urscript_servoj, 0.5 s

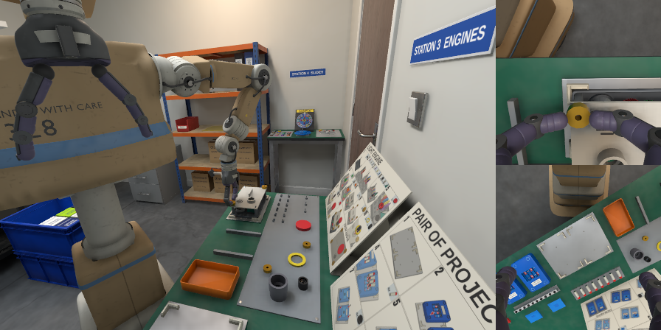R joints 134 -10 -91 85 -84 43 98, 284 10 1228, 0 0 -100, 0 100 0, 126, tips 0 -74 146, 0 74 147. L joints -19 93 -71 134 1 -40 34, 22 419 846, 0 -1 -100, -56 83 -1, 19, tips 0 18 130, 0 -18 131. Torso joints 605. Base. Camera 674 -28 1287, -72 60 -34, 66 75 -7
servoj([2.3346, -0.1829, -1.5849, 1.4849, -1.4650, 0.7560, 1.7042]) # right
rq_move(0) # right
set_thumb([0.000, -0.074, 0.146]) # right
set_index([0.000, 0.074, 0.147]) # right
servoj([-0.3402, 1.6230, -1.2435, 2.3302, 0.0248, -0.7031, 0.5987]) # left
rq_move(216) # left
set_thumb([0.000, 0.018, 0.130]) # left
set_index([0.000, -0.018, 0.131]) # left
set_torso([0.605])
set_base([0.000, 0.000, 0.0000])

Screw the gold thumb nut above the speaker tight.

servoj([-0.3346, 1.6229, -1.2313, 2.3291, -0.0035, -0.7003, 0.3457]) # left
rq_move(249) # left
set_thumb([0.000, 0.015, 0.128]) # left
set_index([0.000, -0.010, 0.128]) # left
set_base([0.000, 0.000, 0.0001])
